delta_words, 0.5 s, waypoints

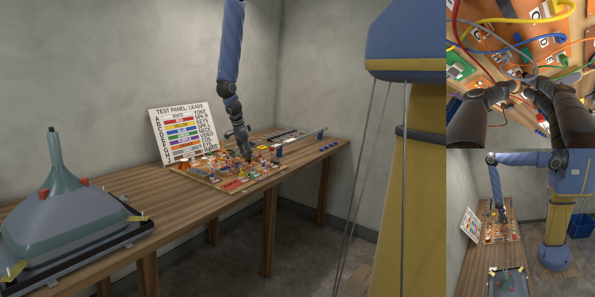R 124 438 1342, 29 93 24, -25 -16 95, 13, tips 0 -19 177, 15 17 178, -15 17 178. Base. Camera 1232, 0 29 96, 100 0 0

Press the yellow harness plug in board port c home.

R up 15 tipaway 0 open 1t500500500i500502500m500501500 B500500500
